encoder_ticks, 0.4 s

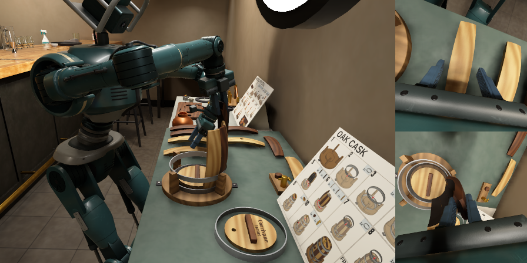R joints 106 11 -88 91 -82 82 -62, 445 63 270, 16 21 -97, 58 77 26, 20. L joints 71 65 -91 119 104 -82 81, 280 214 60, -44 -25 -87, -50 87 0, 66. Torso joints 380. Base. Camera 705 -790 531, -35 87 -36, 92 38 4
3251,2178,1050,3088,1120,2978,1343,20,2860,2782,1009,3406,3234,1119,2969,66,380,0,0,2048

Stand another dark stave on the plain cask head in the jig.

3213,2194,1003,3131,1076,2923,1364,0,2814,2768,984,3401,3184,1169,2968,66,380,0,0,2048
